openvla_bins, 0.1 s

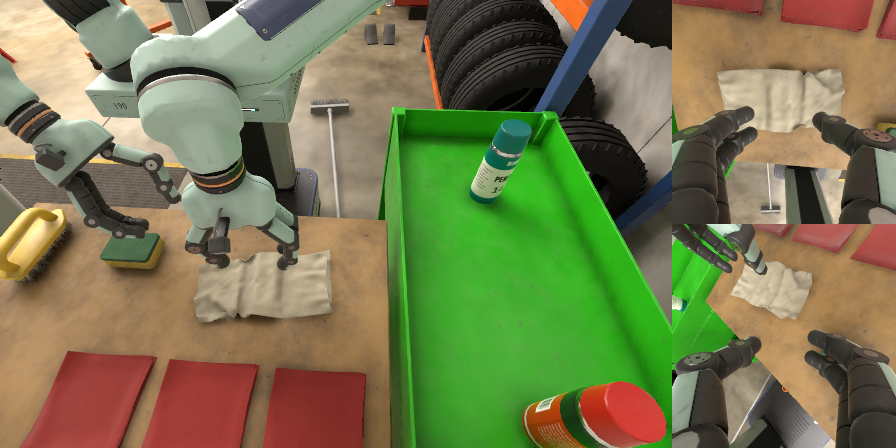R -322 -25 563, 59 63 51, -76 65 7, 59, tips 0 -42 177, 15 41 178, -15 40 178. L -135 51 519, 0 60 80, -99 9 -7, 75, tips 0 49 177, 15 -48 178, -15 -48 178. Camera 1345, -2 -60 -80

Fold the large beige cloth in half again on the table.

128 126 129 130 131 131 100 128 128 128 128 128 128 128 128 128 128 128 128 128 128 128 127 128 128 128 128 128 128 128 128 128
